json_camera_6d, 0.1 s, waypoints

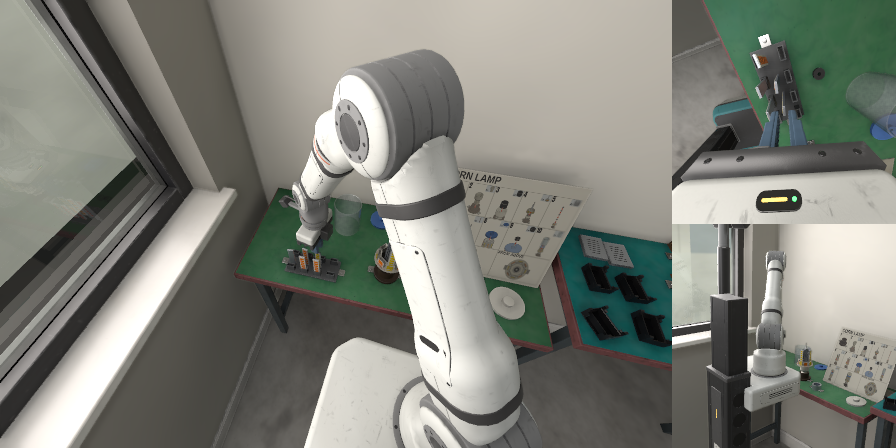R -54 64 795, 0 60 80, 44 -72 54, 13. Base. Camera 1547, 0 -60 -80
{"arm": {"position": [-0.054, 0.064, 0.795], "rotation": [-0.898, -0.353, 0.263, 0.440, -0.719, 0.538], "gripper": 0.013}, "base": [0.000, 0.000, 0.000]}

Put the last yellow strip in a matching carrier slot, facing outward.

{"arm": {"position": [-0.053, 0.067, 0.799], "rotation": [-0.899, -0.354, 0.258, 0.438, -0.719, 0.539], "gripper": 0.013}, "base": [0.000, 0.000, 0.000]}
